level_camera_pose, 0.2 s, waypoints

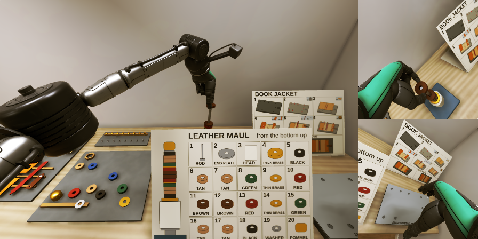R 446 214 191, 0 100 0, 33 0 95, 96, tips 15 -12 123, 21 106 124, 4 106 125, -13 107 122, -28 104 102. L 116 202 484, 15 99 -6, -35 -1 -94, 17, tips 15 -25 124, 15 -70 126, 6 -45 63, -10 -42 56, -22 -42 51. Base. Camera 465, 0 49 87, 100 1 0
R611553298500600500533500595096t500500500i500500500m500500500r500500500l500500500 L529551371515599494465499406017t500500500i500500500m500500500r500500500l500500500 B500500500

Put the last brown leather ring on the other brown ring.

L529552371515599494465499406002t501490498i501510498l501500500
